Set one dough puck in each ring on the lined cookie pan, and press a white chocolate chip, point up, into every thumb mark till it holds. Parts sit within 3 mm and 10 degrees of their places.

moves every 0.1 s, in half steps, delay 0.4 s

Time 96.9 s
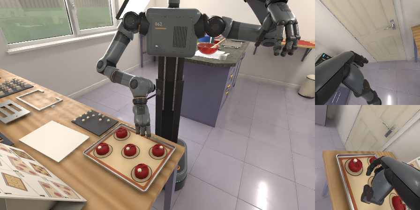C531 R487624395500600499510499400014t517525607i526568609m506544575r487540566e428580487 L598528399500600500490500599096t517513622i529394623m506393625r482393621e647532479

R418500558500508500500
R418500558500510500500
R418502558500512500500
R420504558500514500500e472442570
R420506558503516501500e478442566
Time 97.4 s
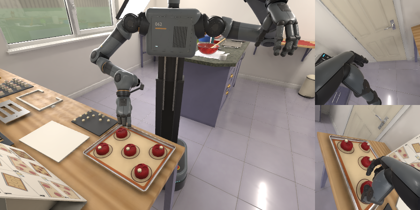C531 R465624411500600500504500400014t517525607i526568609m506544575r487540566e413573507 L598528399500600500490500599096t517513622i529394623m506393625r482393621e647532479

R425514554503518501500e493458561
R435524547500520500500e506478557
R454534532500520500500e516502541
R473540519501518502500e520520523
R488532508501512502500
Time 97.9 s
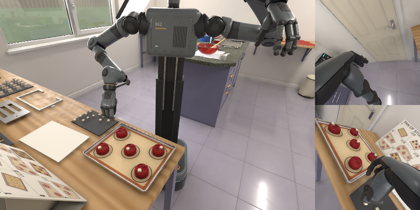C531 R443625426500600500492500400014t517525607i526568609m506544575r487540566e405558528 L598528399500600500490500599096t517513622i529394623m506393625r482393621e647532479

R497520503
R500508500
hold
hold
R501510497t500502500i500497500
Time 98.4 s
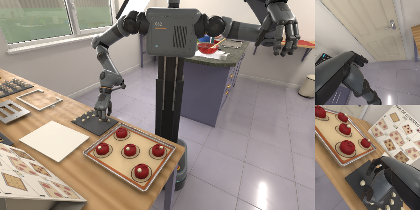C531 R434633433500600500477500403014t517525607i526568609m506544575r487540566e408558537 L598528399500600500490500599096t517513622i529394623m506393625r482393621e647531479

R501518496t500505500i499495500
R501518497i499495500
R499514498i499495500
Ri499495500
R500502500t500501500i499495500
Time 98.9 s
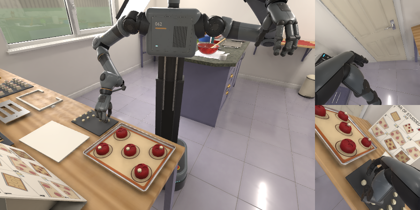C531 R434635432500600500477500403013t517526607i526566609m506544575r487540566e409559537 L598528399500600500490500599096t517513622i529394623m506393625r482393621e647532479

Rt500502501i499495500
Rt500503500i499495499
Rt500499500i500499500
Rt501501499i500498499m500500499
Rt501504498i500496497m500500497r500500498
